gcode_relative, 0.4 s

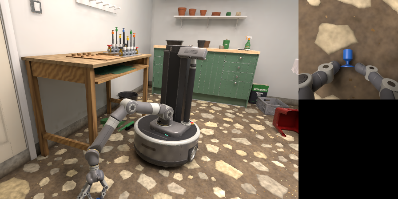R 767 -58 26, 24 38 -89, 89 -45 4, 31, tips 0 -30 176, 30 121 160, 0 24 178, -30 121 160. Base. Camera 1321 680 999, -79 -53 -32, -57 82 5

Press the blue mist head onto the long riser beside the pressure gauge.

G91 G1 X0.0 Y0.0 Z0.0 A0.0 B0.0 C0.0 S11.9
M100 (thumb) 0.0 3.8 -1.3
M100 (index) 0.0 -1.4 1.4
M100 (middle) 0.0 -8.3 -2.3
M100 (ring) 0.0 -1.1 0.9
